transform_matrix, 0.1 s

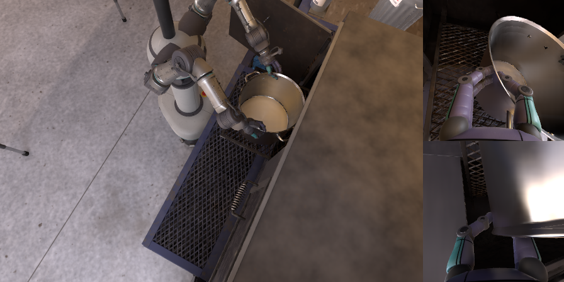R 475 -194 324, 69 29 -67, -28 95 12, 0, tips 0 -4 95, 8 5 97, -8 5 97. L 438 39 327, 79 -37 -49, -26 -93 28, 1, tips 0 8 96, 8 -4 96, -8 -4 96. Camera 439 -521 1158, -13 24 -96, 89 45 -1
right matrix: -0.668 -0.284 0.688 0.475 -0.107 0.952 0.288 -0.194 -0.737 0.119 -0.666 0.324; gripper: 0.000; thumb: 0.000 -0.004 0.095; index: 0.008 0.005 0.097; middle: -0.008 0.005 0.097
left matrix: 0.555 -0.256 0.791 0.438 0.097 -0.925 -0.367 0.039 0.826 0.280 -0.489 0.327; gripper: 0.001; thumb: 0.000 0.008 0.096; index: 0.008 -0.004 0.096; middle: -0.008 -0.004 0.096

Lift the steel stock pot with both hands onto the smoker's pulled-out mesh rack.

right matrix: -0.670 -0.283 0.686 0.476 -0.108 0.952 0.287 -0.195 -0.734 0.118 -0.668 0.323; thumb: 0.000 -0.004 0.094
left matrix: 0.562 -0.266 0.783 0.437 0.092 -0.921 -0.379 0.038 0.822 0.285 -0.493 0.326; gripper: 0.002; thumb: 0.000 0.008 0.095; index: 0.008 -0.005 0.096; middle: -0.008 -0.005 0.096
